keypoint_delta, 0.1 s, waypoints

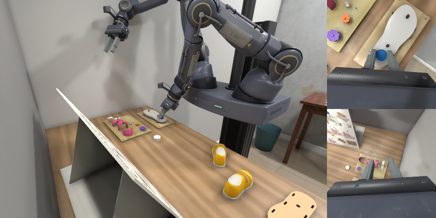R -255 18 805, -31 82 -49, -84 0 54, 35. L -6 350 792, -46 87 19, 38 0 93, 27. Base. Camera 1173, 1 37 93, 100 -2 0

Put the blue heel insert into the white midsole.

R500500500500500499500499498 L501501500503499511493498489 B500500500
